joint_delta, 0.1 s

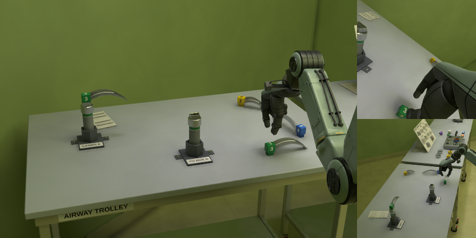R joints 13 8 117 4 -88 -4, 591 -81 99, 1 2 -100, 99 -13 1, 15, tips 20 32 148, 21 79 149, 8 52 89, -13 48 79. Torso joints 685. Base. Camera -489 646 697, 85 -34 -41, -37 -93 -1

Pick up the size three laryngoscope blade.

R509495482519516450504t499498500i499504501m500500501r500500501 B500500500
